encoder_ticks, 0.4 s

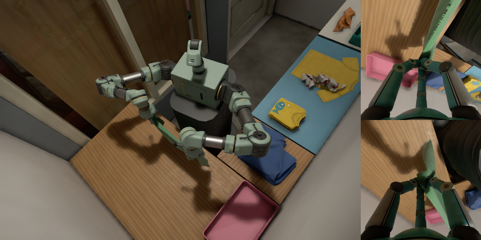R joints 106 40 -75 129 160 -126 28, 341 -155 1101, 0 0 -100, -34 94 0, 6, tips 0 -9 148, 9 9 147, -11 5 148. L joints 119 40 -99 115 -101 110 -98, 415 171 1100, 0 0 -100, -72 -70 0, 2, tips 0 8 146, 3 -4 146, -13 -4 146. Torso joints 359. Base. Camera 674 439 2204, -32 -35 -88, -50 85 -16
3256,2498,1193,3516,3870,616,2368,6,0,-9,148,9,9,147,-11,5,148,3406,2502,922,3353,899,3297,932,2,0,8,146,3,-4,146,-13,-4,146,359,0,0,2048

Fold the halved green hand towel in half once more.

3240,2497,1199,3523,3862,614,2253,34,0,21,127,-22,-13,119,24,-14,117,3398,2504,921,3360,895,3290,939,31,0,-18,128,-26,16,116,20,12,120,359,0,0,2048
